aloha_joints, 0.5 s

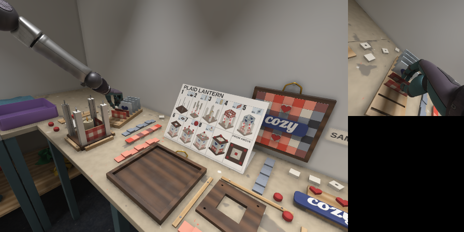R joints -45 67 -39 86 -47 -29 73, 671 238 104, 18 8 -98, 89 41 19, 13, tips 15 33 124, 24 61 125, 7 60 125, -10 40 66, -22 39 59. Torso joints 777. Base. Camera 238 -646 466, 67 62 -41, 69 -72 4
[-0.778, 1.176, -0.682, 1.495, -0.827, -0.504, 1.270, 0.13, 0.015, 0.033, 0.124, 0.024, 0.061, 0.125, 0.007, 0.060, 0.125, -0.010, 0.040, 0.066, -0.022, 0.039, 0.059, 0.777, 0.000, 0.000, 0.000]

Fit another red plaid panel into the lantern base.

[-0.771, 1.211, -0.685, 1.478, -0.784, -0.540, 1.235, 0.14, 0.015, 0.032, 0.125, 0.024, 0.061, 0.125, 0.007, 0.060, 0.125, -0.010, 0.040, 0.066, -0.021, 0.039, 0.059, 0.777, 0.000, 0.000, 0.000]
